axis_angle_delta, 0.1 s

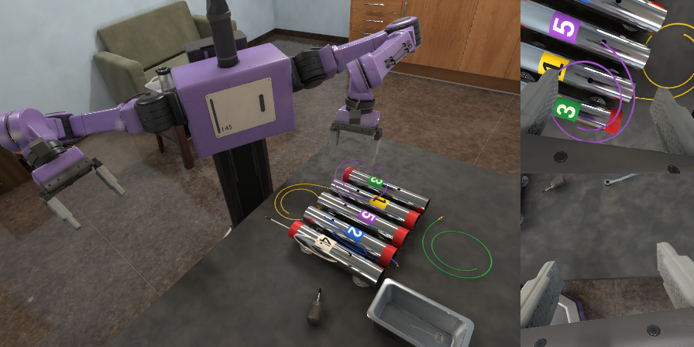R 410 -393 309, 58 40 -71, 57 -82 0, 94. L 395 210 200, 17 -20 -97, -78 -63 0, 92. Base. Camera 959 -167 737, -74 17 -65, 33 94 -13

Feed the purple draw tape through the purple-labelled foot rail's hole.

right position: 0.0 0.0 0.0
left position: -0.9 -0.1 -0.9; rotation: 0.78 0.63 0.00 2.7; gripper: 5.2
base: 0.0 0.0 0.0
